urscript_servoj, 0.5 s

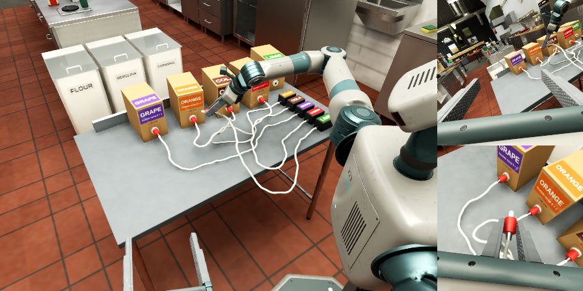R joints 96 97 -93 129 -119 66 51, 517 -565 191, 63 -16 -76, -23 -97 1, 24. L joints 29 22 3 128 -91 75 -36, 548 103 311, 34 -94 -7, -91 -31 -28, 128. Torso joints 711. Base. Camera 391 415 881, 7 -74 -67, -100 -8 -2
servoj([1.6831, 1.6998, -1.6284, 2.2455, -2.0854, 1.1438, 0.8816]) # right
rq_move(207) # right
servoj([0.4998, 0.3844, 0.0474, 2.2278, -1.5899, 1.3070, -0.6319]) # left
rq_move(0) # left
set_torso([0.711])
set_base([0.000, 0.000, 0.0000])

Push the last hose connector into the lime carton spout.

servoj([1.7247, 1.9445, -1.6020, 2.2011, -2.0382, 1.1937, 0.7794]) # right
rq_move(226) # right
servoj([0.5085, 0.3860, 0.0465, 2.2277, -1.5903, 1.3085, -0.6229]) # left
set_torso([0.707])
set_base([0.000, 0.000, -0.0001])
